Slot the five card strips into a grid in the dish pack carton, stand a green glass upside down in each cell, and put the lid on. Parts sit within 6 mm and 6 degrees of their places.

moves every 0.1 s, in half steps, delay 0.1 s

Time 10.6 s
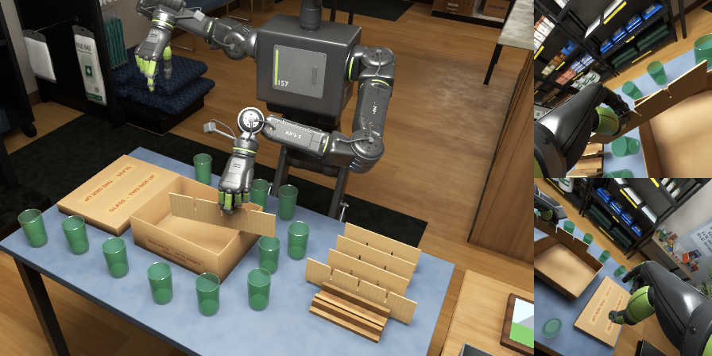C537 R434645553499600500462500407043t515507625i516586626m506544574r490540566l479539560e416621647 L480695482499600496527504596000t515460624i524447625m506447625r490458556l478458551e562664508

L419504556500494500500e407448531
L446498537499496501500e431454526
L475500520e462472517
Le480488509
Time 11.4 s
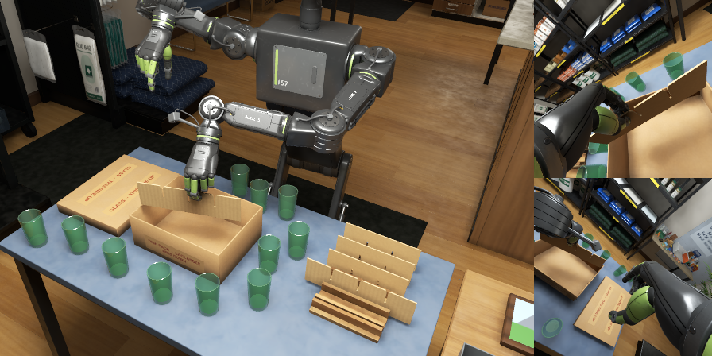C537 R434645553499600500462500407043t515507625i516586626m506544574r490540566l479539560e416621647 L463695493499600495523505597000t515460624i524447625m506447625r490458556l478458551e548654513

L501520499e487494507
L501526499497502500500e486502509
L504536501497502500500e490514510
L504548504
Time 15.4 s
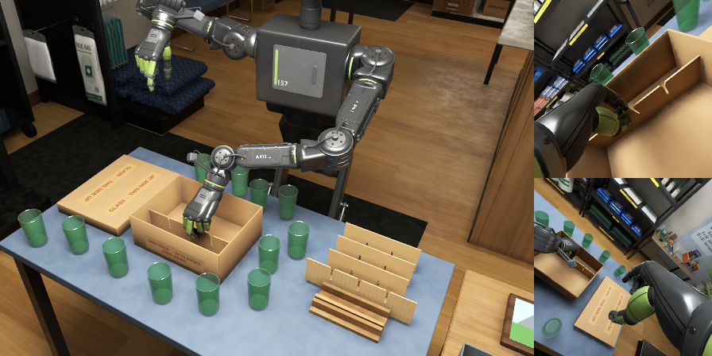C537 R434645553499600500462500407043t515507625i516586626m506544574r490540566l479539560e416621647 L462727490497600496555505583005t515463624i524443625m507444625r490458557l478459551e556667512

L506496503r500501504l501501503
L503494503l501501506
L503492503r500499504
L504492504
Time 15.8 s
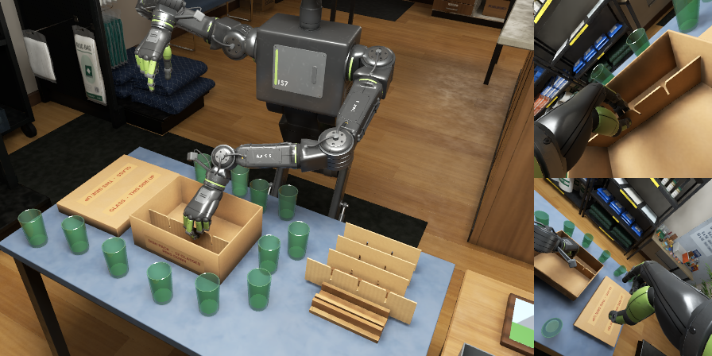C537 R434645553499600500462500407043t515507625i516586626m506544574r490540566l479539560e416621647 L462726490497600496555505583005t515463624i524443625m507443625r490460561l479461556e556667512

L506492503r500500502
L506492503r500500502
L504494504r500501501
L504494504
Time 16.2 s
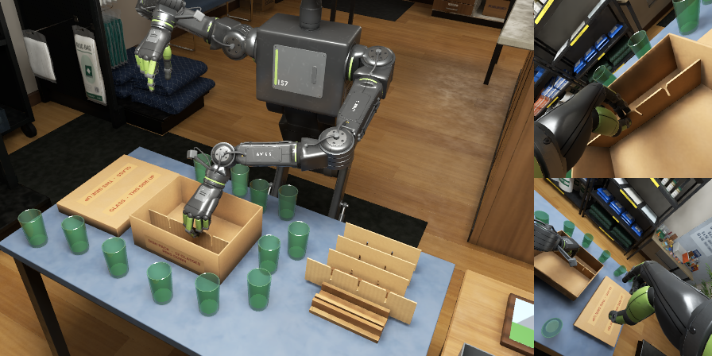C537 R434645553499600500462500407043t515507625i516586626m506544574r490540566l479539560e416621647 L462724490497600496555505583005t515463624i524443625m507443625r490459565l479461559e556666512

L504494504
L504494504
L503496503r500500501
L503496503
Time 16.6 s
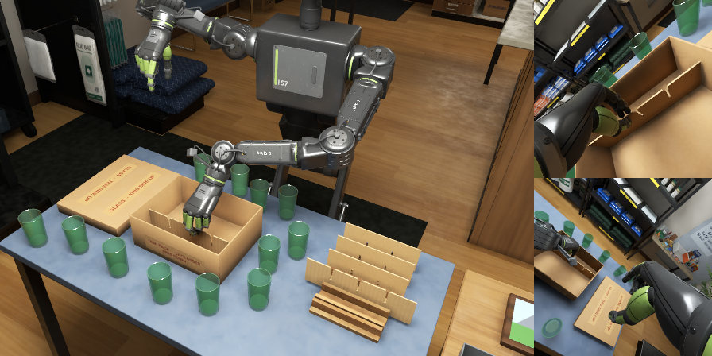C537 R434645553499600500462500407043t515507625i516586626m506544574r490540566l479539560e416621647 L462723490497600496555505583005t515463624i524443625m507443625r490460566l479461559e556666512

L504496504
L504496504
hold
hold
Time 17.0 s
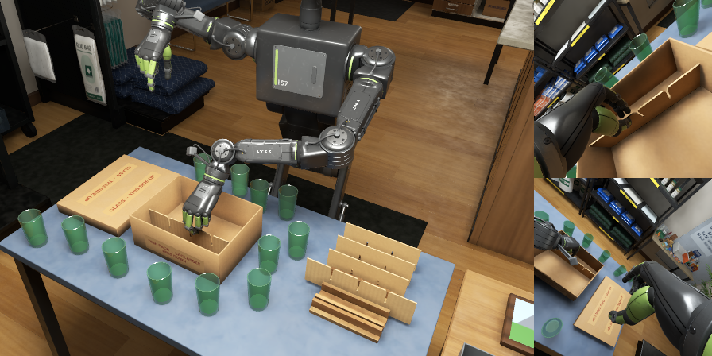C537 R434645553499600500462500407043t515507625i516586626m506544574r490540566l479539560e416621647 L462722490497600496555505583005t515463624i524443625m507443625r490460566l479461559e556665511

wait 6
L506498503
hold
L504494504
L504490504
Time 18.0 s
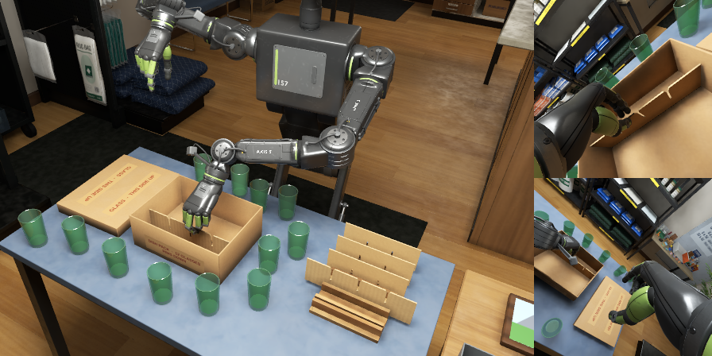C537 R434645553499600500462500407043t515507625i516586626m506544574r490540566l479539560e416621647 L462722490497600496555505583005t515463624i524443625m507443625r490460566l479461559e556665511

L503486503
L504482501
L504468504
L506456503e489474497
